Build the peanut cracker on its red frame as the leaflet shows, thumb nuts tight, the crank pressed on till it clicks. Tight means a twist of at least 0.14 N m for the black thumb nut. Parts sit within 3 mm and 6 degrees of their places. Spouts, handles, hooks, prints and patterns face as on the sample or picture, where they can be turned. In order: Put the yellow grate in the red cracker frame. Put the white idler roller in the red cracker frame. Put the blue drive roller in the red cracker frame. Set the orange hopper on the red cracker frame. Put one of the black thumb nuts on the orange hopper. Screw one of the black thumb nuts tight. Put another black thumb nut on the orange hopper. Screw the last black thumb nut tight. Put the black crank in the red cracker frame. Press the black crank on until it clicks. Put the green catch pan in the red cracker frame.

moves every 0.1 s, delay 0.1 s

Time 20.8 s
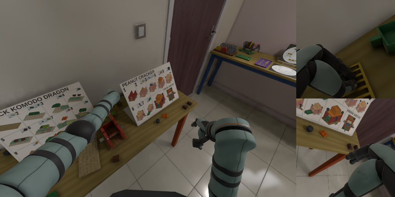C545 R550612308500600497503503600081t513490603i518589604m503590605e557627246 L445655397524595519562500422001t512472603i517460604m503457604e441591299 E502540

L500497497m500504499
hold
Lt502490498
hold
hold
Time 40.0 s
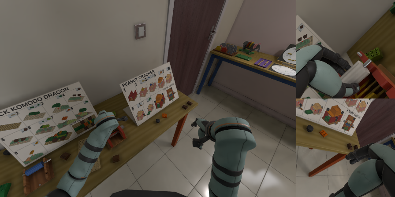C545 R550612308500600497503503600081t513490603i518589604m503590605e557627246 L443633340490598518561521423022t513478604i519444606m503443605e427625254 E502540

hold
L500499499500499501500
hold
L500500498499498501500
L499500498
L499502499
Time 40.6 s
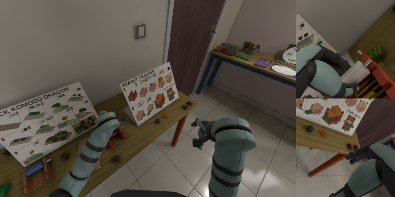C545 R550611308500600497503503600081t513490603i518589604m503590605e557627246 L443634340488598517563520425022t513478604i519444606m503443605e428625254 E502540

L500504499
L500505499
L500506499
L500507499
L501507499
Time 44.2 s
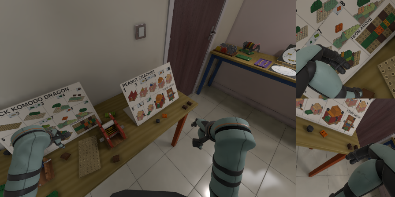C545 R550612308500600497503503600081t513490603i518589604m503590605e558627246 L395630306505600494563492423039t513487605i518435605m503435605e407622226 E502540

L458505472494500496500
L458507472494500496500
L459509472494500496500
L462509475495500497500
L468508479496500497500
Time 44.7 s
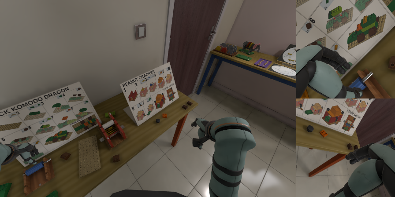C545 R550612308500600497503503600081t513490603i518589604m503590605e558627246 L374635292513598484561479424039t513487605i518435605m503435605e400616216 E502540

L478506485497500498500
L487503490498500500500
L495500495
L499499498499500500500
hold
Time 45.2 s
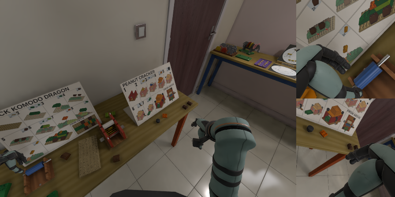C545 R550612308500600497503503600081t513490603i518589604m503590605e558627246 L365638286516597480561474425039t513487605i518435605m503435605e397613212 E502540

L501498500
L502498500
L502502501
L503508503
L504516506
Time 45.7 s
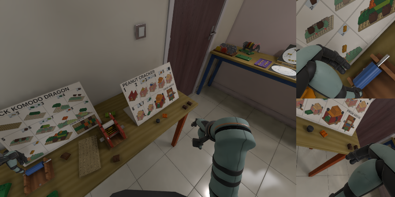C545 R550612308500600497503503600081t513490603i518589604m503590605e558627246 L365639286516597480561474425039t513487605i518435605m503435605e397613213 E502540

L504522507500499500500e513510506
L504521505
L505517501
L504512498501500501500
L503509497
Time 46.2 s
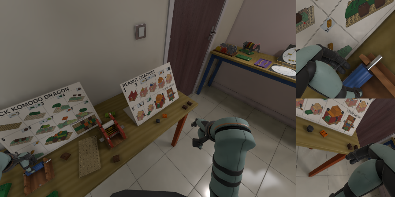C545 R550612308500600497503503600081t513490603i518589604m503590605e559627246 L367650289517597480561474425039t513487605i518435605m503435605e402617215 E502540

L501504498
hold
hold
L501498499t500496500i500502500m500503500
Lt500494500i500505500m500505500
Lm500505500
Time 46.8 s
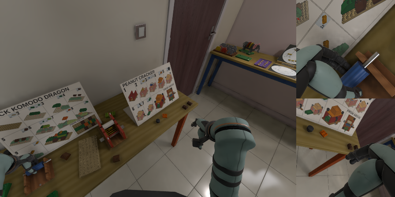C545 R550612309500600497503503600081t513490603i518589604m503590605e559627246 L367652289516597480561475425036t513485605i518436605m503436605e404618214 E502540

Lt500495500i500505500m500505500
Lt500496500i500505500m500505500
Lt500496500i500505500m500505500
Lt500501500i500505500m500502500
Lt500495499i500502500
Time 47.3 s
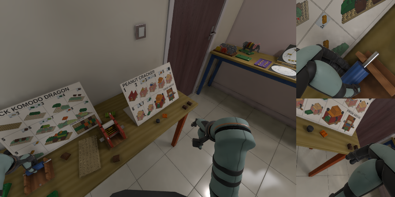C545 R550612309500600497503503600081t513490603i518589604m503590605e559627246 L367652289516597480561475425025t513481605i518443606m503443605e404618214 E502540

Lt501488497i500505499m500502499
Lt501481495i500508497m500505498
Lt501481495i500510497
Li499511497m500507498
Li499511497
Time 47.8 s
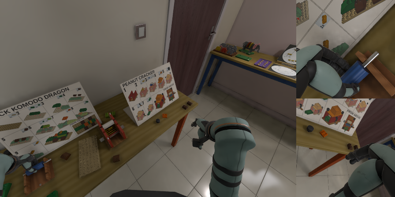C545 R550612309500600497503503600081t513490603i518589604m503590605e559627246 L367652289516597480561475425022t513478605i517444605m503443605e404618214 E502540

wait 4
L501497500
hold
hold
L501491499
L501483500
L502475500
L506469503501500501500
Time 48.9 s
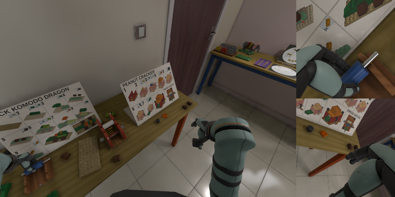C545 R550612309500600497503503600081t513490603i518589604m503590605e559627246 L367649289516597480561475425022t513478605i517444605m503443605e403617214 E502540

L521473513504500503500
L536480522506500506500
L544485527508499508500e520515515
L547488527509499508500
L548489526509499507500
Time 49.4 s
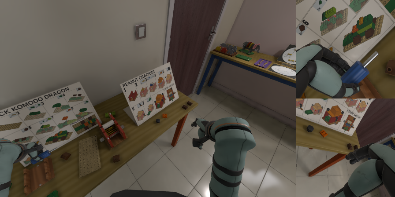C545 R550612308500600497503503600081t513490603i518589604m503590605e558627246 L383637299506599491564489424022t513478605i517444605m503443605e408621220 E502540

L547488525509499507500
L547487525508500507500
L547486524508501507500
L548486524508501507500e518506521
L548487524508502507500
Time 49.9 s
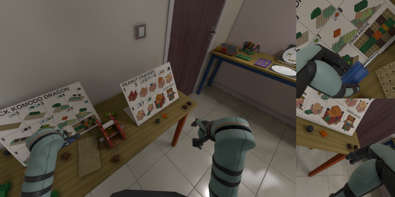C545 R550612308500600497503503600081t513490603i518589604m503590605e558627246 L408630314492599506564510424022t513478605i517444605m503443605e420627231 E502540

L548489523508502507500
L548491522509502507500
L549496521509503507500e509500519
L549502519509503507500e500497522
L544509515509501505500e501498518
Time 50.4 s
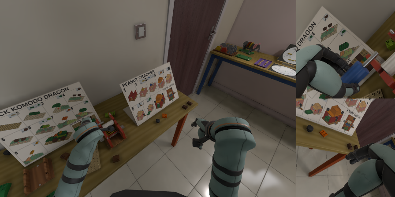C545 R550612308500600497503503600081t513490603i518589604m503590605e558627246 L434627328478595522558531425022t513478605i517444605m503443605e427627243 E502540

L536514510507500504500e507500511
L525513506505500503500
L515508503504500501500
L506504500
hold
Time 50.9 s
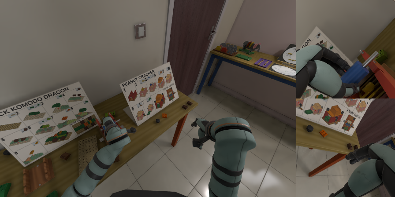C545 R550612308500600497503503600081t513490603i518589604m503590605e557627246 L449632333472590532556543429022t513478605i517444605m503443605e430627246 E502540

hold
hold
hold
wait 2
L499499499
hold
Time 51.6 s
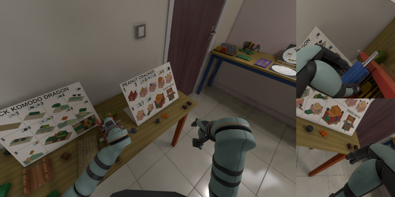C545 R550612308500600497503503600081t513490603i518589604m503590605e557627246 L449633333472590533556543429022t513478605i517444605m503443605e430627246 E502540

hold
hold
L500499498499499500500
hold
hold
L500499499
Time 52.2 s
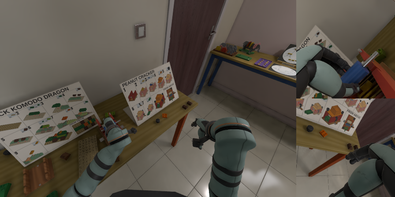C545 R550612308500600497503503600081t513490603i518589604m503590605e557627246 L449633332472591531557542429022t513478605i517444605m503443605e430627246 E502540

L500502499
L500504499
L500505499
L500506499
L500507499
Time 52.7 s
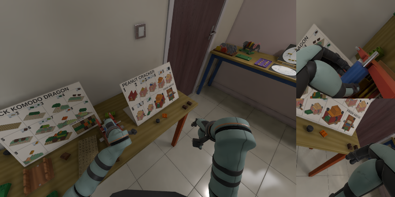C545 R550612308500600497503503600081t513490603i518589604m503590605e557627246 L449636332472591531557542429022t513478605i517444605m503443605e430627245 E502540

L500507499
L500506499
L500504499
L500502499
hold
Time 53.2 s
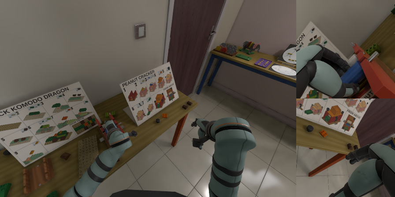C545 R550612308500600497503503600081t513490603i518589604m503590605e558627246 L449640332472591531557542429022t513478605i517444605m503443605e429627244 E502540

hold
Lt501486496i500508497m501505498
Lt500495499i500503499m500502499
Lt500501500i500499500m500499500
Lt500501500i500499500m500499500
Lt500502500i500498500m500498500
Lt500502500i500498500m500498500
Lt500503500i500498500m500498500
hold
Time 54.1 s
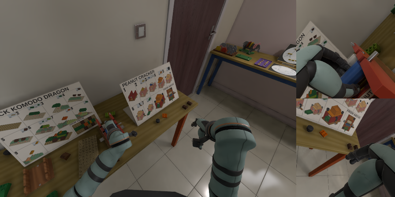C545 R550612308500600497503503600081t513490603i518589604m503590605e558627246 L449640332472591531557542429027t513480605i517440605m503440605e429627244 E502540

L500498498t500504500
L502493497
L504486495t500504500
L505475492t500501500e507500502
L503466489t500503500i500497500m500497500e509500502
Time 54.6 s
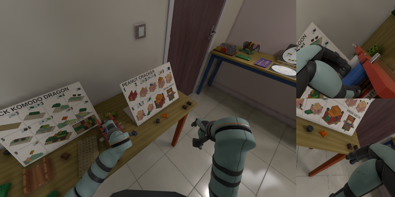C545 R550612308500600497503503600081t513490603i518589604m503590605e558627246 L450636331472591531557542429032t513484604i517439605m503440605e431628244 E502540

L489466487499500500500t500507500i500491500m500491500e502500498
L472472486498499499500t500512500i500486500m500486500e492500493
L459484484498499498500t500516500i500483500m500483500e481500485
L452494482498498498500t500518500i500483500m500483500e473498478
L449498481497498498500t500515499i500487499m500485500e470496475
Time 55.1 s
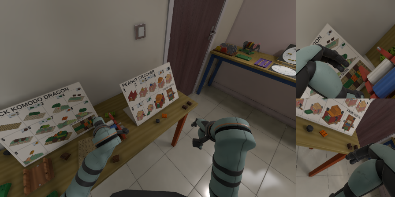C545 R550612308500600497503503600081t513490603i518589604m503590605e557627246 L440623324474592529558539428057t513495605i517425606m503426606e427628241 E502540

L449498481497498497500i500492499e470493474
L450499480497498497500t500504499e471491473
L451498480497498498500e471489473
L451498481497498498500e471486473
L451498481497498498500e472483472
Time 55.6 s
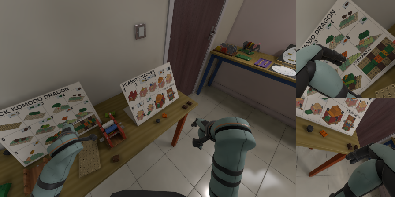C545 R550612308500600497503503600081t513490603i518589604m503590605e558627246 L412623314479595523562531428081t513510604i518412604m503411606e411623226 E502540

L450498481497498498500e473481472
L450498481497498497500e474479472
L451498480497498497500e476477472
L451498480498498498500
L451498481498498498500
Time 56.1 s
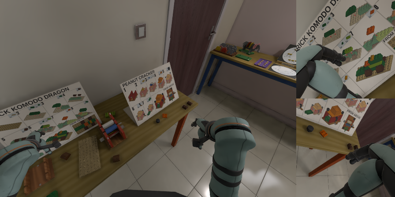C545 R550612309500600497503503600081t513490603i518589604m503590605e558627246 L385623304484597517566523428081t512510603i518411604m503411606e397612210 E502540

L451498481497498498500
L451499481497498498500
L451499481497498497500
L451501481497499497500
L452503481497499498500
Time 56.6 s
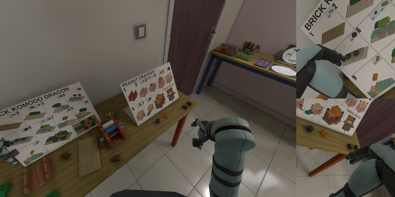C545 R550612309500600497503503600081t513490603i518589604m503590605e558627246 L357623293489599511569516430081t512510603i518411604m503411606e388600200 E502540

L452504481497498498500
L452506481497498498500
L452508481497498498500
L452509481497498498500
L452510481497498498500
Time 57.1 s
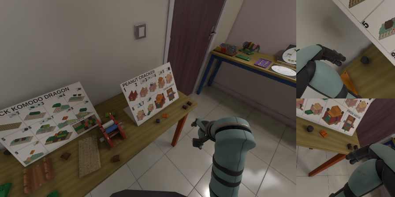C545 R550612309500600497503503600081t513490603i518589604m503590605e559627247 L330627283495600506572508431081t512510603i518411604m503411606e382591198 E502540

L453511481497498498500
L457510483498499499500
L463509486498499499500
L473506489498499499500
L484503493
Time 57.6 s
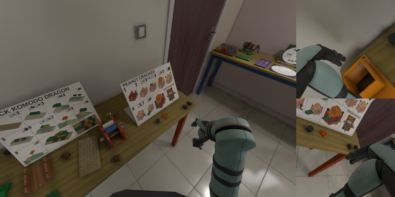C545 R550612309500600497503503600081t513490603i518589604m503590605e559627247 L306633273499600501574501432081t512510603i518411604m503411606e376586207 E502540

L494501497
hold
hold
L501499499499500500500
hold
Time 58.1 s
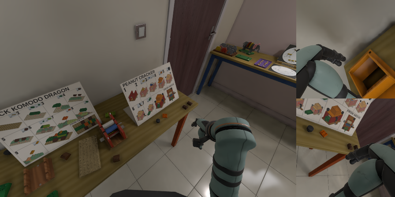C545 R550612309500600497503503600081t513490603i518589604m503590605e559627246 L301634271500600500574500433081t512510603i518411604m503411606e375586210 E502540

L501500501
L500504504
L499511508
L498518512
L498521511
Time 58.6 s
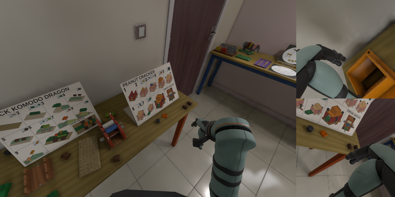C545 R550612309500600497503503600081t513490603i518589604m503590605e559627247 L300637273500600500574500433081t512510603i518411604m503411606e375587213 E502540

L499519508
L500515504
L501512500
L502507499500499500500
hold
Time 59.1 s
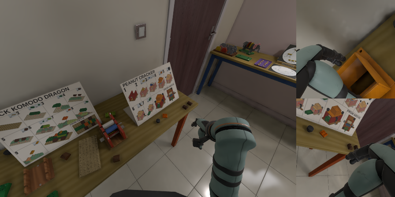C545 R550612308500600497503503600081t513490603i518589604m503590605e559627246 L300648277500600499574500433081t512510603i518411604m503411606e376591220 E502540

L501499499
hold
Lt500496501i500508501m501504500
hold
Lt500495501i500507501m500504500
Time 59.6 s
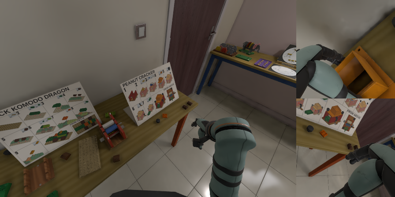C545 R550612308500600497503503600081t513490603i518589604m503590605e559627246 L300649277500600499574499433081t513508604i517416605m503413606e376591221 E502540

Lt500494500i500505500m500504500
Lt500495500m500504500
Lt500501500i500499500m500504500
Lm500504500
Lm500504500
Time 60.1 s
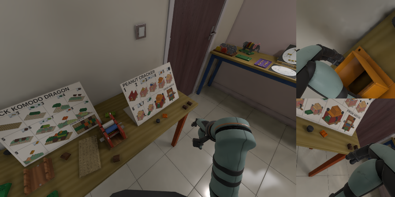C545 R550612308500600497503503600081t513490603i518589604m503590605e559627246 L300649277500600499574499433074t513506604i518419605m504420606e376591221 E502540

Lm500504500
Lt500492502i500504501m500501500
Lt500484502i500509501m500503500
Lt501477502i500513501m500505500
Lt501480501m500507500
Li500513501
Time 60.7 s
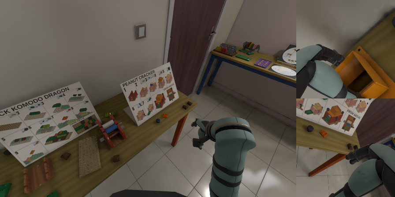C545 R550612309500600497503503600081t513490603i518589604m503590605e559627246 L300649277500600499574500433069t513501605i518420606m504420606e375591221 E502540

Lt500483501m500508500
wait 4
L502497499
hold
hold
hold
L501491500
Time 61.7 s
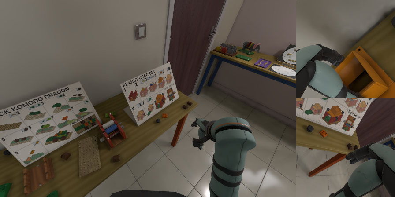C545 R550612308500600497503503600081t513490603i518589604m503590605e559627246 L300649277500600499574500433069t513501605i518420606m504420606e376591220 E502540

L501483500
L502474499
L505468496
L518467487499500500500
L532470478498499500500e509493456
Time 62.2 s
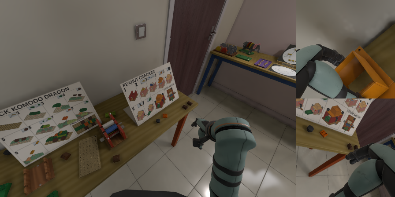C545 R550612308500600497503503600081t513490603i518589604m503590605e559627246 L303636275500600499574499433069t513501605i518420606m504420606e375586211 E502540

L540474474498499500500e513493454
L543477476497499499500e514489457
L546478483496499499500e513488464
L549481491496499500500
L550484503496499500500
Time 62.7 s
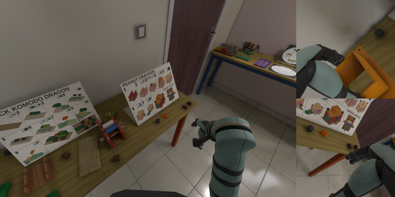C545 R550611309500600497503503600081t513490603i518589604m503590605e559627247 L324625265499600493576496435069t513501605i518420606m504420606e381582192 E502540

L549486515496499500500
L546488525497499499500
L543490532498500499500
L540490536498501499500
L539490537498501498500
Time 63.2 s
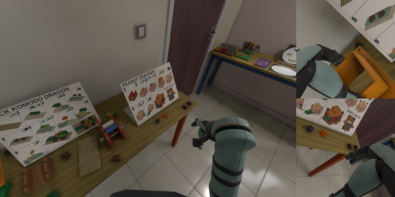C545 R550611309500600497503503600081t513490603i518589604m503590605e558627247 L349619276499599488577493436069t513501605i518420606m504420606e379577192 E502540

L539490536
L540489535500501499500
L541489534500502498500
L542489533e486483543
L543490531501502498500e490482545
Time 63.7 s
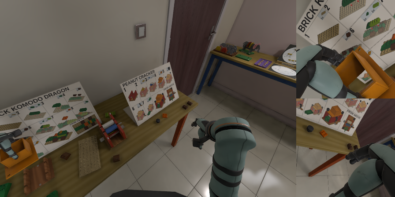C545 R550611308500600497503503600081t513490603i518589604m503590605e558627246 L370614296500599486575490435069t513501605i518420606m504420606e368569212 E502540

L545491529501502498500e493479547
L546492527501502498500e497480549
L546494526502503498500e501491547
L547496525503503498500e506510546
L548498525503503498500e511526546
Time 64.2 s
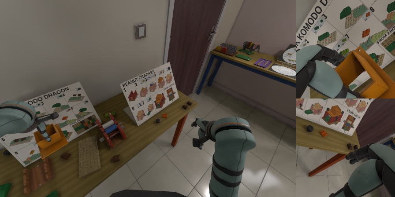C545 R550611308500600497503503600081t513490603i518589604m503590605e558627246 L394611311501599487572490432069t513501605i518420606m504420606e365559238 E502540

L549500524503503499500e516531547
L550503522503503499500e521531546
L550505522503503499500
L549507521503504500500
L548510520504504500500
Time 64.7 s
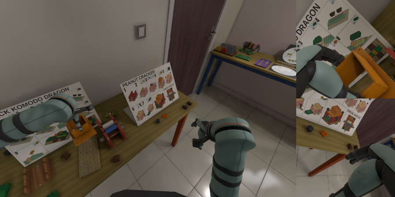C545 R550612308500600497503503600081t513490603i518589604m503590605e559627246 L423615326501600492568494427069t513501605i518420606m504420606e378577269 E502540

L547512519504503500500t499484501i499514501m501508500e534527532
Re494500501 L543512517504503500500
L538512515504503500500
L527509510503502500500
L516505506
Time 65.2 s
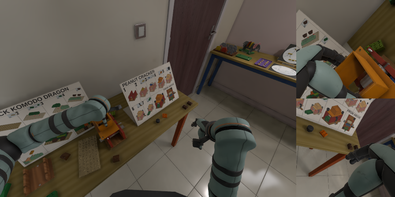C545 R550612308500600497503503600081t513490603i518589604m503590605e557627246 L444622336500600499564499423069t512502605i518421606m504421606e394588282 E502540

L507502501
L502499499t501483501i499512500
hold
hold
hold
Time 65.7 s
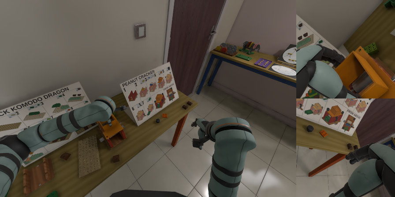C545 R550611308500600497503503600081t513490603i518589604m503590605e557627246 L446623336500600499564499423069t512502605i518422606m504421606e396589283 E502540

hold
L500498499500500502500
L500498499500500503500
hold
L501499499
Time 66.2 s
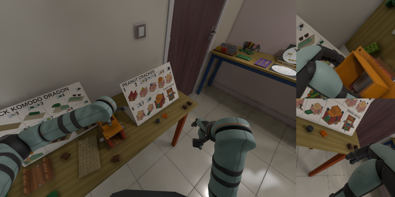C545 R550612308500600497503503600081t513490603i518589604m503590605e557627246 L446623336498600499564501423069t512502605i518422606m504421606e396588284 E502540

L501501499t502483502m499507500
L500502499
L500503498
L501503498
L501503499
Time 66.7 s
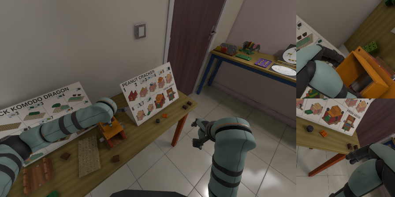C545 R550612308500600497503503600081t513490603i518589604m503590605e557627246 L446625336498600499564501423069t513503605i517421606m503421606e396589283 E502540

L500503499
L500503499
L500503499
hold
Lt500482501i500512501
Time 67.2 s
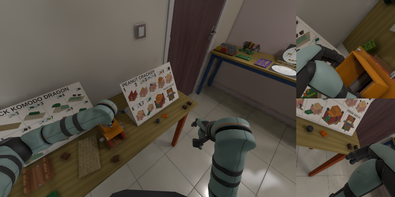C545 R550612308500600497503503600081t513490603i518589604m503590605e557627246 L446627336498600499564501423069t513503605i517421606m503421606e397591282 E502540

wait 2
L501499500t500492501i500506501m500503500
Lt500501500i499500500m500501500
Li500499500m500499500
Lt501501500i500498500m500498500
Lt501501500i500498500m500497500
Lt501501500i500498500
Lt500501500
hold
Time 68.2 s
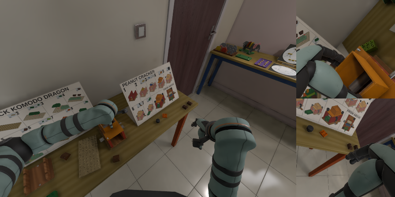C545 R550612308500600497503503600081t513490603i518589604m503590605e557627246 L446628337498600499564501423076t513506604i517417606m503417606e397591282 E502540

L500495498
L500488499
L496480498i500498500m500497500
L489473494i500497500
L476476489501501500500t500494500i500505499m500505499
